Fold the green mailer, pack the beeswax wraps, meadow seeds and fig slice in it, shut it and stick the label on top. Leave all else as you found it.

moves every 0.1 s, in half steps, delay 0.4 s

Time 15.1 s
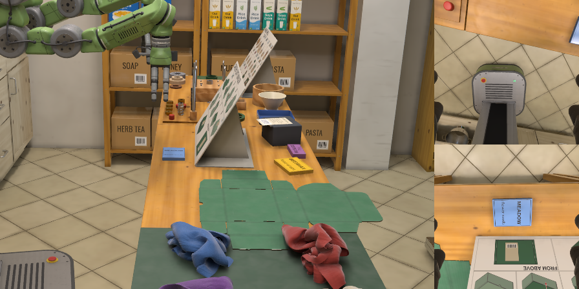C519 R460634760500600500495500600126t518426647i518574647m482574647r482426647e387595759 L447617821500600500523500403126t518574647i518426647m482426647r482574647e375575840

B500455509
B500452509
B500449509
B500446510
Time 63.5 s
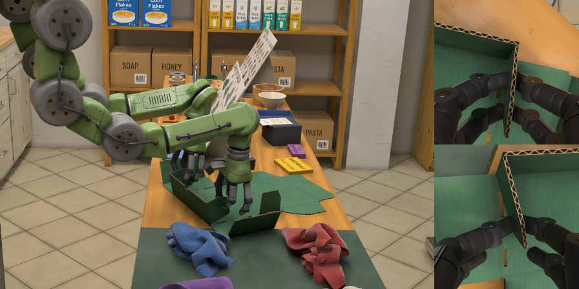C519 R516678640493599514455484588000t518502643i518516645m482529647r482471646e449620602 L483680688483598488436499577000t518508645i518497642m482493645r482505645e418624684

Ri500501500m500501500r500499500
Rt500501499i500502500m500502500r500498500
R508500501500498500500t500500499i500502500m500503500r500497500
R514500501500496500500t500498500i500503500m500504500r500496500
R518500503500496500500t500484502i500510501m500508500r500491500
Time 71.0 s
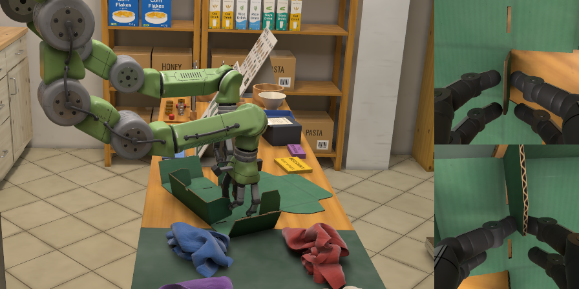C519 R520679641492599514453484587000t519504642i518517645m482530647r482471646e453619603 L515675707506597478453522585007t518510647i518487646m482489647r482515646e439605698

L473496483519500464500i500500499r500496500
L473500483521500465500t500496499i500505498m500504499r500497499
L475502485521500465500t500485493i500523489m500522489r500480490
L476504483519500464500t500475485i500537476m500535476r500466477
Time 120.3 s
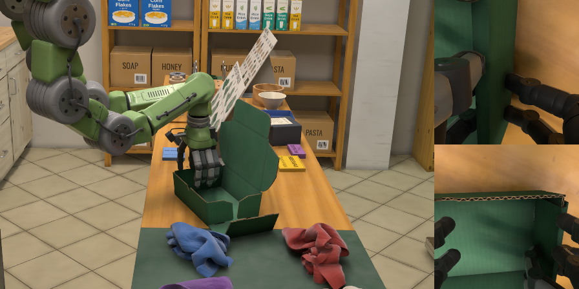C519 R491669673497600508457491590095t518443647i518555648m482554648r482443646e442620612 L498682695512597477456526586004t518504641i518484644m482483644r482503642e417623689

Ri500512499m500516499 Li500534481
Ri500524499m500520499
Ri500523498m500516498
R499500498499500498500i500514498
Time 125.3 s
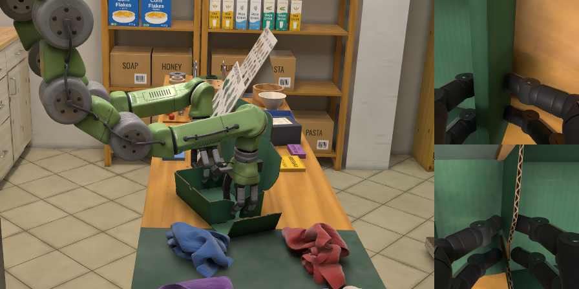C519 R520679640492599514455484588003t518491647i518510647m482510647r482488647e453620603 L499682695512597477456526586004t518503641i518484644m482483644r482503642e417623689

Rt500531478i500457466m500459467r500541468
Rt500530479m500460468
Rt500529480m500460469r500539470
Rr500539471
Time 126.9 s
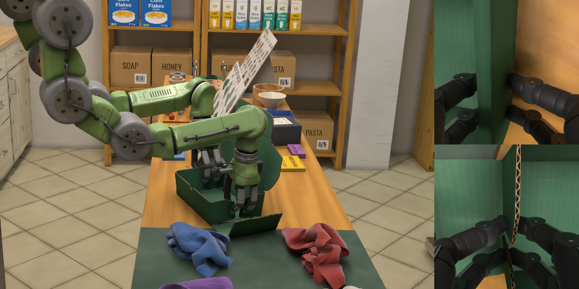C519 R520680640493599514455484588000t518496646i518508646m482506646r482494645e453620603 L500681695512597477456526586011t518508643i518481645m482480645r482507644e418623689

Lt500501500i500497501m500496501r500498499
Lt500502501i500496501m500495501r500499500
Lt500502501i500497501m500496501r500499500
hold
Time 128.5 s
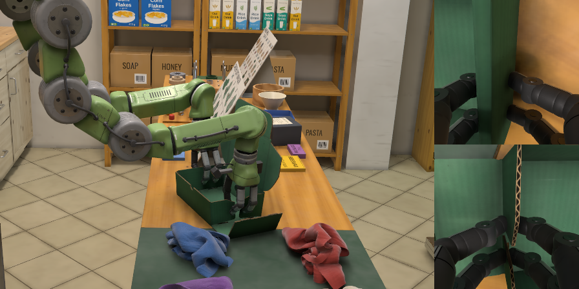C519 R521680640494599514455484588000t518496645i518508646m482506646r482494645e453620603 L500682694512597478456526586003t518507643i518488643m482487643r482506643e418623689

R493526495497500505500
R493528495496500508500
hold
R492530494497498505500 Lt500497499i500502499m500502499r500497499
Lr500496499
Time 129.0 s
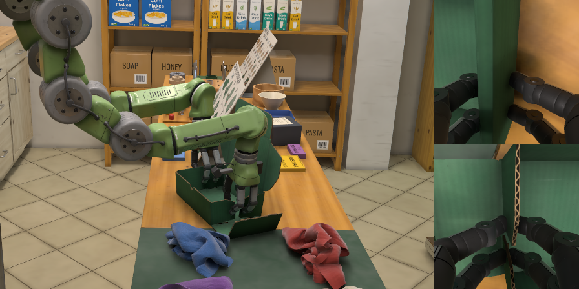C519 R520680640493599514455484588000t518496645i518508646m482506645r482494645e454620603 L500682694512597477456526586008t518510644i518486644m482486644r482509644e418623689

Lt500496498i500503499
R491530495498500504500 Lm500503499r500495499
Lt500495498
Li500503499r500495498
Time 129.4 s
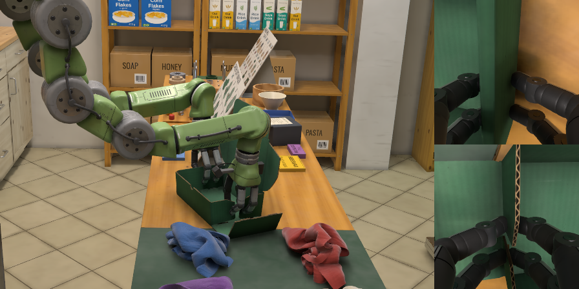C519 R520680640490599513455484588000t518496645i518508646m482506645r482494645e456619604 L500682694512597477456526586009t518510644i518485644m482485644r482510644e418623689

Lt500495498m500503499r500494498
Lt500500501i500503500m500503500r500496499
L502500496t500490496i500519493m500519493r500481491
L502502499t500479488i500532481m500533482r500468479
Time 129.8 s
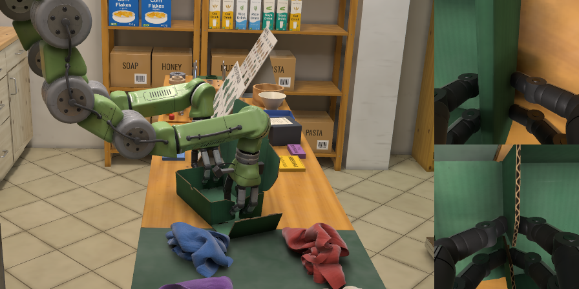C519 R520680640490599512456484588000t518496645i518508646m482506645r482494645e456619604 L500682694512597477456526586008t518510644i518486644m482485644r482509644e418623689

Lt500475484i500535477m500535477r500463474
Lt500476485m500534478
L502502499t500477486r500465475
hold
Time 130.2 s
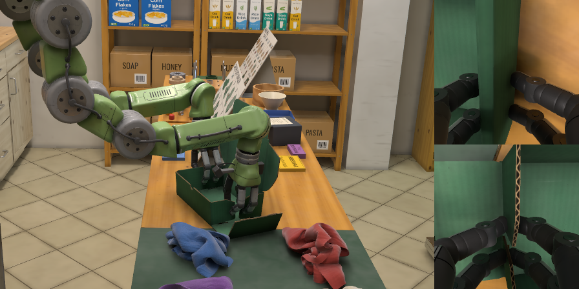C519 R520680640490599513456484588000t518496645i518508646m482506645r482494645e456619604 L500682694512597477456526586005t518509644i518488644m482488644r482508644e418623689

hold
R492526496t501515492i500476487m500477488r500522488
R492522496t500499500i500499500m500499500r500501500
R492518496i500501500m500501500r500499500
R493512498t500498500r500498500
R497498500t500498500i500500499m500500499r500498500
R499490498t500498500i500501500m500501500r500498500
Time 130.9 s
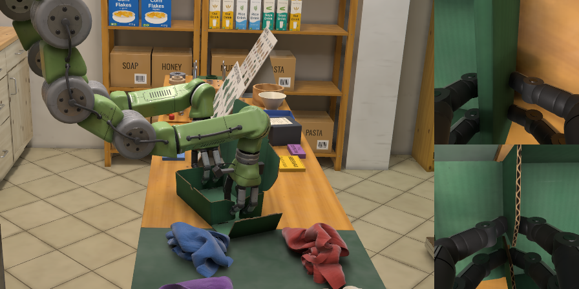C519 R520680640490599512456484588000t518496645i518508646m482506646r482494645e456619604 L500682694512597477456526586003t518507643i518488644m482488644r482507644e418623689

R499488498t500490501i500508500m500508500r500491501
R497486500t501484501i500513500m500514500r500484501
R493472501502500499500t501481501i500517500m500518501r500481501
R488452502504500499500t501482500i500518500m500519501r500481501
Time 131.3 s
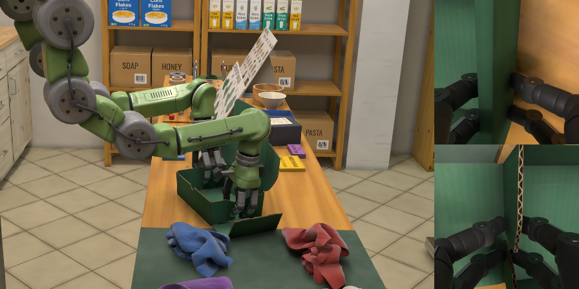C519 R520682640488599512456484588002t518493646i518511647m482509646r482491645e455619604 L501682694512597477456526586003t518508643i518489644m482488644r482507643e418623689

R486442501507500499500t500483500i500518500m500519500r500482500 Lt500478486m500535477r500466476
R484440503507500499500t500483500i500518500m500519500r500482500
R481442505506500498500t500483500i500518500m500519500r500481500
R477446513503500497500t500482500i500518500m500519500r500481500
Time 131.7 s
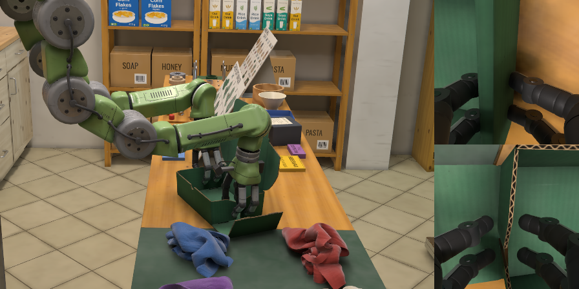C519 R519677640489599513456484588034t518474647i518525647m482524647r482474647e454618603 L501682694512597477456526586003t518507643i518488644m482488644r482507643e418623689

R464466535497500497500i500513500
R452484555492500496500i500508499
R445496565488500494500
R445496568488500494500
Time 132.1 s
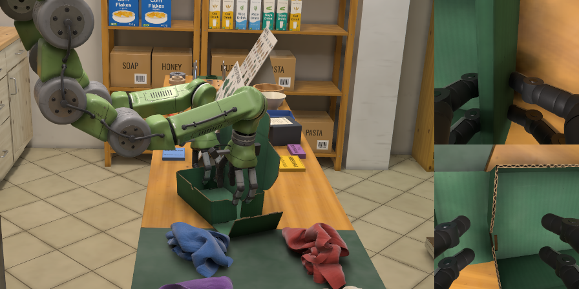C519 R517666640490598517456481587073t518455647i518544647m482544647r482455647e452617602 L500682694512597477456526586003t518507643i518489644m482488644r482507643e418623689

R445498565488500494500
R445498565489500493500
R445498565491500495500
R448498563491498495500
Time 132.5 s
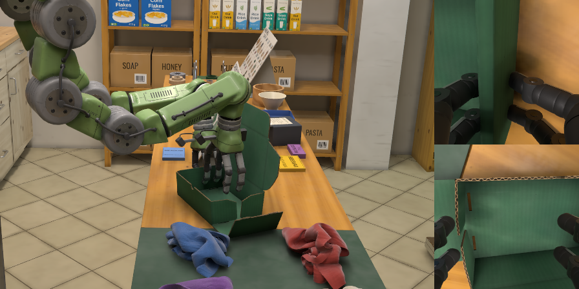C519 R507661652495599511455488588098t518443647i518557647m482557647r482442647e446617606 L500682694512597477456526586003t518507643i518488644m482488644r482507643e418623689

R458508553492498496500
R472518538
R485516520 Lr500466477
hold
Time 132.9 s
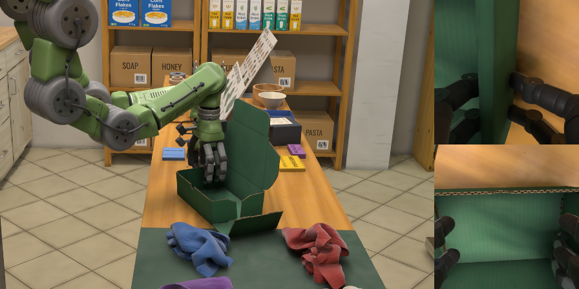C519 R496661666499600503455497589098t518443647i518558646m482557647r482442647e443616612 L500682694512597477456526586003t518507643i518488644m482488644r482507643e418623689

hold
hold
R499500498
hold
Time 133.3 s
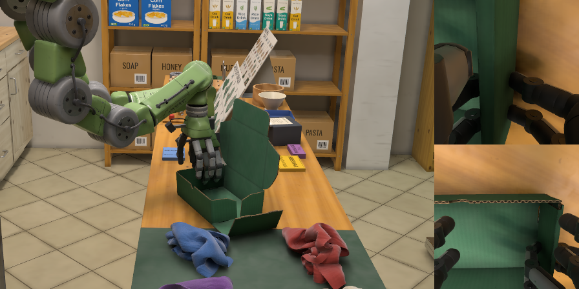C519 R491664673500600500454500589098t518443647i518558646m482557647r482442647e442617615 L500682694512597477456526586003t518507643i518488644m482488644r482507643e418623689

R499500498
hold
R497500497
hold
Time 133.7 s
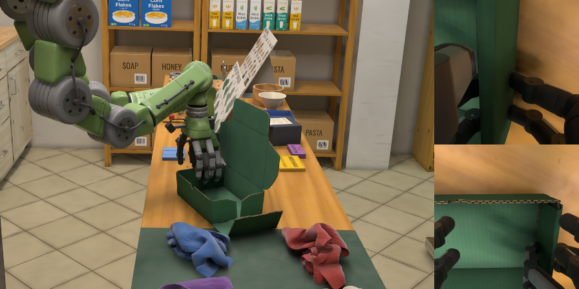C519 R491664673500600500454500589098t518443647i518558646m482557647r482442647e442617615 L500682694512597477456526586003t518507643i518488644m482488644r482507643e418623689

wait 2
R487502474500502500500
R475508453e471506462 Le503500503
R475522451
R484532464
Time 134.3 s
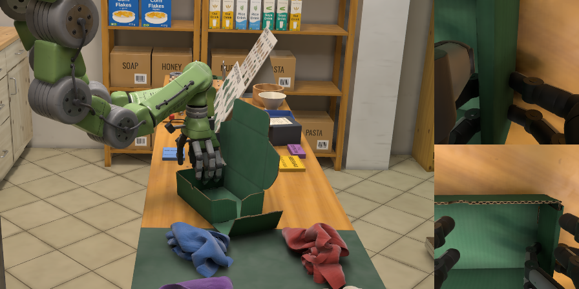C519 R491664672500600500454500589098t518443647i518558646m482557647r482442647e442617615 L500682694512597477456526586003t518507643i518488644m482488644r482507643e418623689

R498538481
R506536495 Lt500478487i500535477m500535476r500467478
R514522504
R516508507
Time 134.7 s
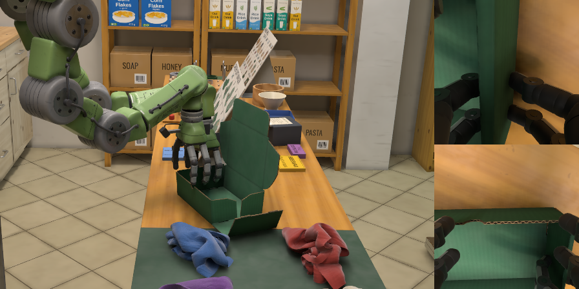C519 R488666665500600501455499589098t518443647i518558646m482557647r482442647e437619608 L500682694512597477456526586003t518507643i518488644m482488644r482507643e418623689

R518500509
R515500509
R501494502
R489484496
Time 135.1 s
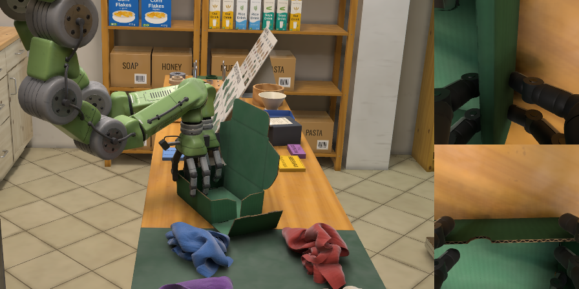C519 R489673663500600500455500589098t518443647i518558646m482557647r482442647e437621607 L500682694512597477456526586003t518507643i518489644m482488644r482507643e418623689

R486468499
R491454505
R501460517
R510476528
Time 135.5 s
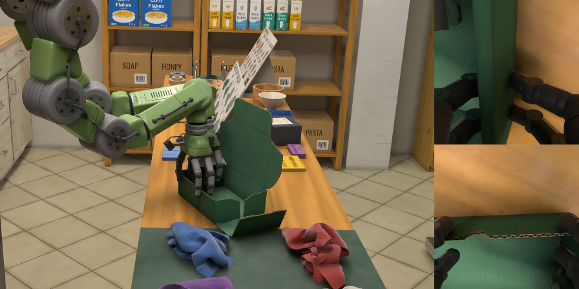C519 R491673664499600500454500589098t519442647i518557646m482557647r482442647e439621608 L501682695512597478456526586003t518507643i518488644m482488643r482507644e418623689

R515486537
R513490535
R508494522
hold
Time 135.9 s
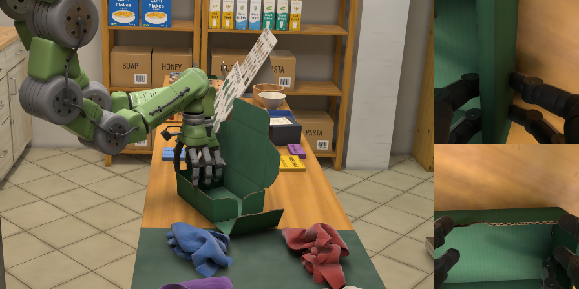C519 R489666666500600501455500589098t518443647i518557646m482557647r482442647e439619609 L500682694512597477456526586003t518507643i518489644m482488643r482507644e418623689

hold
R499498498
hold
hold
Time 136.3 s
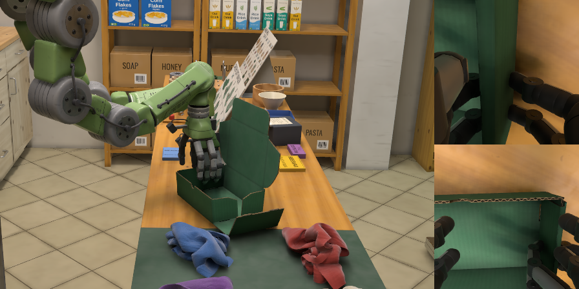C519 R492664672500600500455500589098t518443647i518557646m482557647r482442647e443616615 L500682694512597477456526586003t518507643i518488644m482488643r482507644e418623689

R498510501
R497520503
R497520503
R498514501
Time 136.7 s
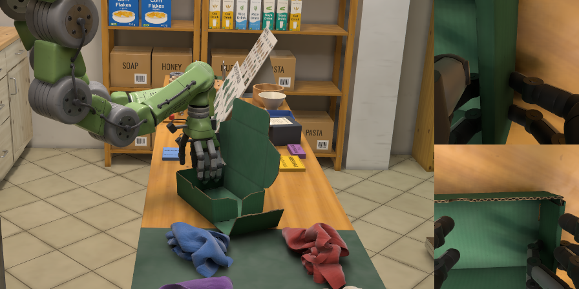C519 R492664672500600500455500589098t518443647i518557646m482557647r482442647e443616615 L500682694512597477456526586003t518507643i518489644m482488643r482507644e418623689

R500512497
R501514494
R501516492
R501520492497502500500
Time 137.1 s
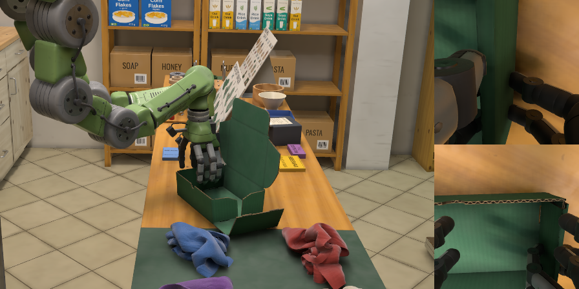C519 R492667673500600500455500589098t518443647i518557646m482557647r482442647e443618615 L500682694512597477456526586003t518507643i518489644m482488643r482507644e418623689

R501524492i500498501
R501526489
R503530487i500496502m500497501 L499502498
R503534487m500496502
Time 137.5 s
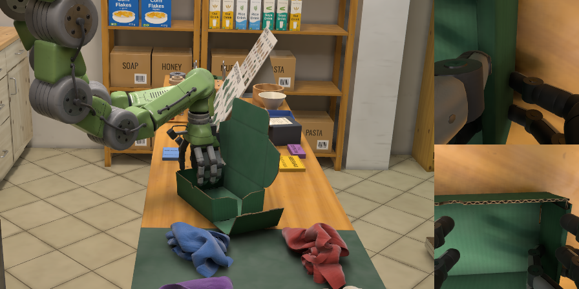C519 R493668673500600502454498589100t518443647i518559646m482559646r482442647e443618614 L500682694512597477456526586003t518507643i518489644m482488643r482507644e418623689

R503536485i500493503m500494502
R503538485i500491503m500492503
R503542485i500488503m500489503 Li500535476r500467479
R503544485i500486504m500487503
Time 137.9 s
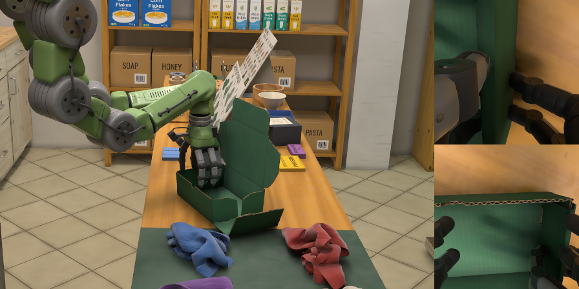C519 R493669672499600505454495589104t518443647i518563645m482562645r482442647e443619613 L500682694512597478456526586003t518507643i518489644m482488643r482507644e418623689

R503548482i500483504m500485504
R503550482i500481505m500482504
R502554483i500478505m500480504
R502556483i500475505m500477504
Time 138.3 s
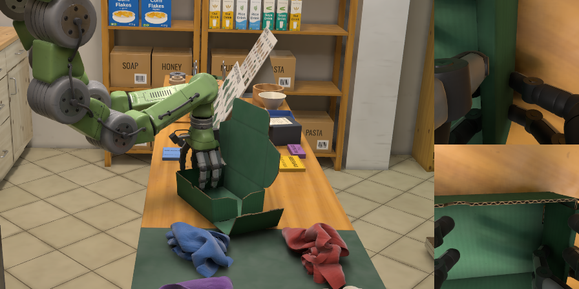C519 R494670671498600507454492588107t518443647i518566644m482566645r482442647e443620612 L500682694512597478456526586003t518507643i518488644m482488644r482507644e418623689

R502556483i500472505m500475505
Ri500470505m500472505
R500554487i500467505m500470505
Ri500465505m500468505 Lt500479487i500536474m500536475
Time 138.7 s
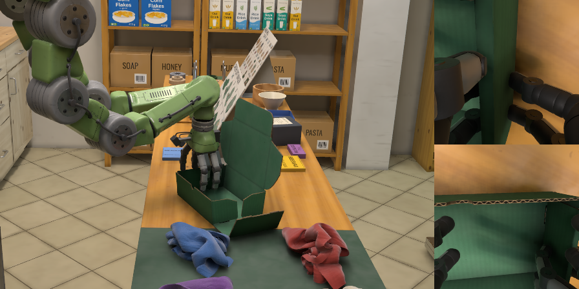C519 R494671670497599510453490588110t518443647i518569644m482568644r482442647e443621611 L500682694512597478456525586003t518507643i518488644m482488644r482507644e419623689

Ri500463504m500466504
Ri500461504m500465504
Ri500460503m500464503
Ri500459503m500463503
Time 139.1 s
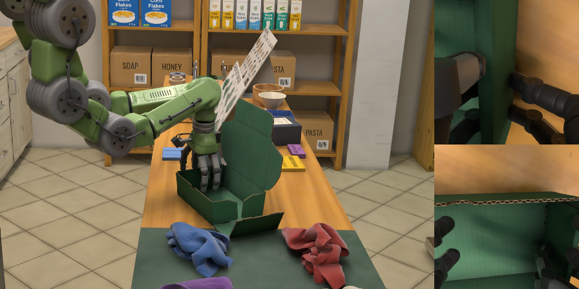C519 R494671670496599512453488588110t518443647i518569644m482568644r482442647e443621610 L500682694512597478456525586003t518507643i518488644m482488644r482507643e419623689

Ri500458503m500462503
Ri500457502m500462502 Lt500481489i500534478m500534478r500471483
Ri500456502m500461502 L503498497t500491496i500517492m500517492r500486494
Ri500456501m500461501 L509496495t500501500i500501500m500501500r500500501
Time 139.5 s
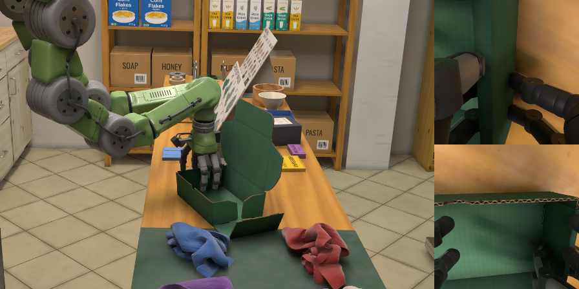C519 R494671670496599512453487587106t518443647i518566644m482565645r482442647e443621611 L500682694512597478456525586003t518507643i518488644m482488644r482507643e419623689

Ri500456501m500460501 L514494491498502501500t500501500i500499500m500499500r500501500
L515494490t500501499i500499499m500499499r500501499
Ri500457500m500461500 L514496491t500500499i500498499m500498499r500500499
Rm500461500 L512498493t500501499i500496500m500496500r500501499
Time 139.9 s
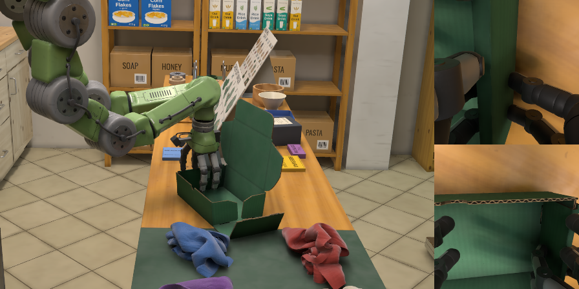C519 R494670671496599512453487587104t518443647i518563645m482562645r482442647e443621611 L500682694512597478456525586004t518507643i518488644m482487644r482507644e419623689

Li500498500m500498500
hold
Rm500460500 Lr500497498
Lt500498498
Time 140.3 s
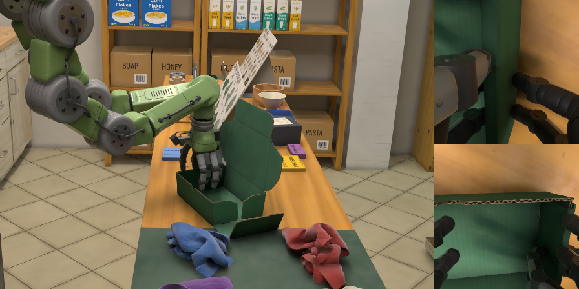C519 R494670671496599512454488588101t518443647i518560646m482559646r482442647e443621611 L501681693512597478456525586010t518512644i518486644m482486644r482512645e420622689

Ri500458499m500460499 Lt500497498r500496498
R505550478m500459499
R503538482 Lr500495498
R499528486 Lt500503502i500498501m500498501r500504501
R497520490m500469499 Lr500506502
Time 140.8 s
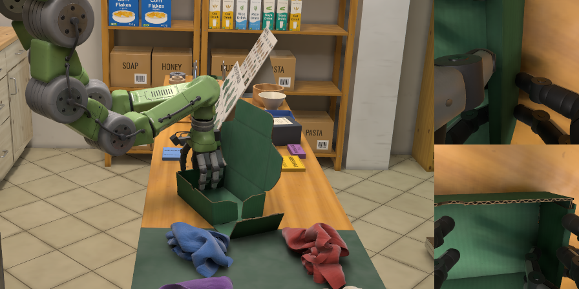C519 R494670671496599512454488588101t518443647i518560646m482559646r482442647e443621611 L501681693512597477457526586015t518515644i518484644m482484644r482515644e420622689

R494512492i500475499m500476499 L501502502500500500500
R492504496i500490501m500487500 Li500505499m500501500
R495486494i500495502m500522501 Li500506499
R496466488i500500502m500531501 Li500507498
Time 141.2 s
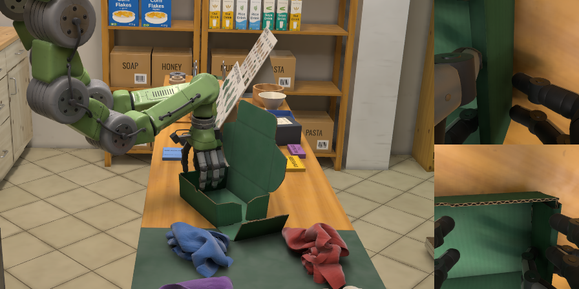C519 R494669671497600509455491589086t518443647i518545647m482546647r482442647e443620612 L502681692512597477457526586016t518513643i518481645m482482645r482511643e421622688

R498462491i500518501m500528499
Ri500525499 Li500504499
Ri500522498 Li500501500
Ri500513498m500503499 L500500500i500499500
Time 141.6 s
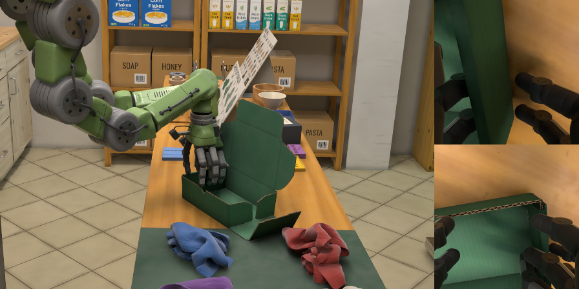C519 R494667671498600502455498589070t518443647i518529648m482529648r482442647e443618614 L503682692511597477457526586020t518515644i518480646m482482645r482517645e420622688

Ri500506499
Ri500503499 Li500498500
L497498500t500501502i500500502m500501501r500500502
L495498507t500500502i500501502m500502501r500499502
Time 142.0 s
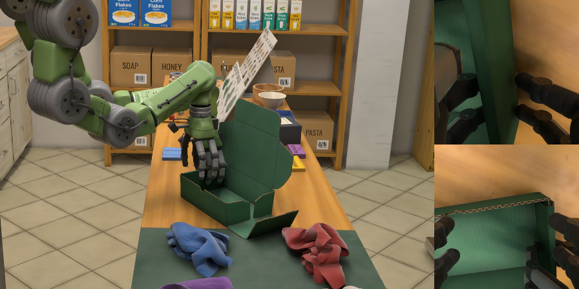C519 R493663670500600500455500589092t518443647i518551648m482556647r482442647e443616614 L502681692512597477457526586015t518515644i518484645m482482645r482517645e420622688

L495500509t500499501i500502501r500498501
L495500507t500496500i500501500m500504500r500495500
Lt500496500i500499500m500504500r500495500
Li500499500m500504500
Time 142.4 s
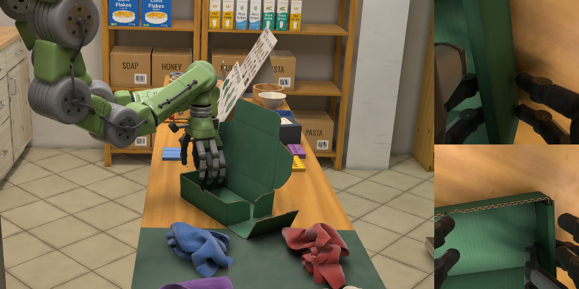C519 R494663670500600500455500589098t518443647i518557647m482557646r482442647e443616614 L503681693512597477457526586017t518516645i518482645m482482645r482517645e420622688

Lt500498499i500506498m500504499r500495498
Lt500491496i500518493m500514494r500485493
Lt500485492i500527487m500523488r500476487
Li500525488r500476487
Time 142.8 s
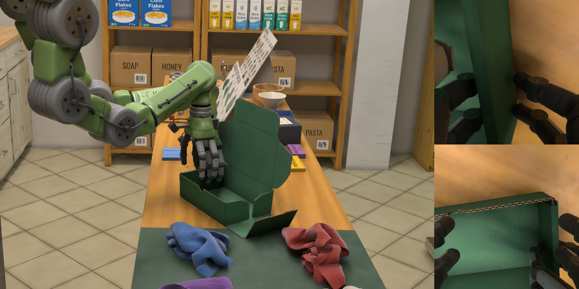C519 R494663670500600500455500589098t518443647i518557647m482557646r482442647e443616614 L502681694512597477457526586014t518513646i518483647m482486646r482514647e420622689

L497498500i500521490r500479489
Li500522490m500522489r500478489
Lt500487494i500522489m500522488r500478488
hold
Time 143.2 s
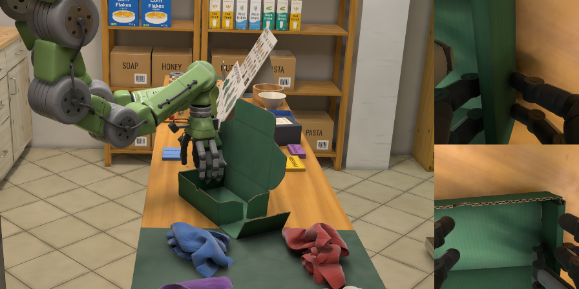C519 R494663670500600500455500589098t518443647i518557647m482557646r482442647e443616614 L502681694512597477457526586005t518509644i518488645m482489645r482510645e420622689

R499498498
R508492491500494500500 L494498502
R521482478500486500500 L490498510t500488494i500521490m500521489r500479489
R529476469500482500500 L489498514
R530474468500482500500 L489500514
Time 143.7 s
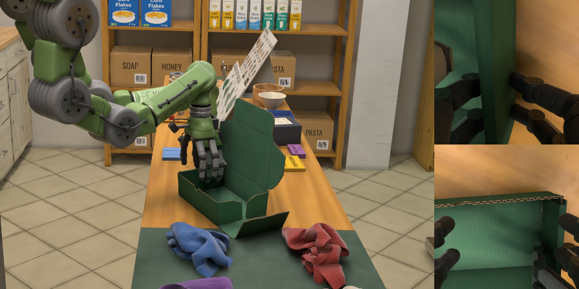C519 R494663670500600500455500589098t518443647i518557647m482557646r482442647e443616614 L502681694511597477457526586004t518508644i518488645m482490645r482510645e420622689

R522480477500488500500 L489500509
hold
hold
hold
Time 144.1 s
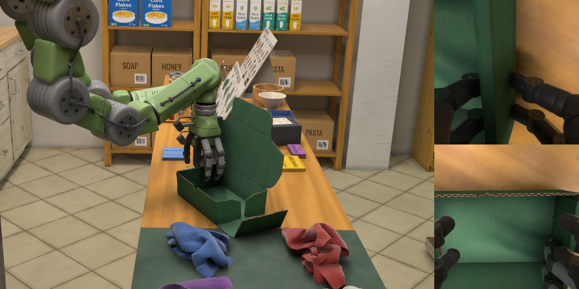C519 R498660666500600500448500586098t518443647i518557647m482557646r482442647e444615613 L501681696512597477457526586005t518508644i518488645m482490645r482510645e419622690

hold
hold
hold
Li500520490m500520489r500480490
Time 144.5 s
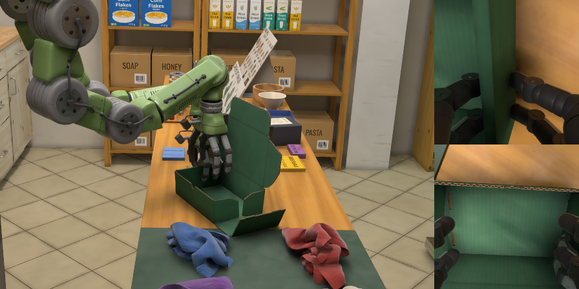C519 R501658663500600500444500583098t518443647i518557647m482557646r482442647e446613612 L500681697511597477457526586005t518508644i518488645m482490645r482510645e418623690

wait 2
Lt500492496i500514494m500514494r500486494
Lt500498499i500503499m500503499r500497499
Lt500501500i500499500m500499500r500501500
Lt500501500i500499500m500499500r500501500
Lt500502500i500499500m500499500r500501500
Lt500502500i500498500m500498500r500502500
Lt500509501i500493500m500493500r500508500
